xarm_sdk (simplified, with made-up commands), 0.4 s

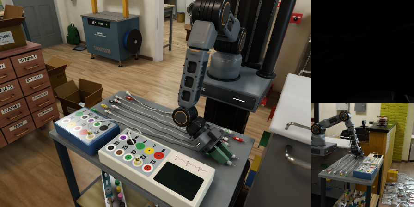R 474 181 863, 9 88 -47, -99 10 0, 19. Base. Camera 1004 283 1372, -69 -50 -53, -59 81 1
arm.set_servo_cartesian([474.2, 180.9, 862.6, 179.6, 62.2, -96.3])
arm.set_gripper_position(170)
base.move(0.0, 0.0, 0.0)

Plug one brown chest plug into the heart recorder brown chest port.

arm.set_servo_cartesian([474.2, 180.9, 865.5, 179.7, 62.2, -96.3])
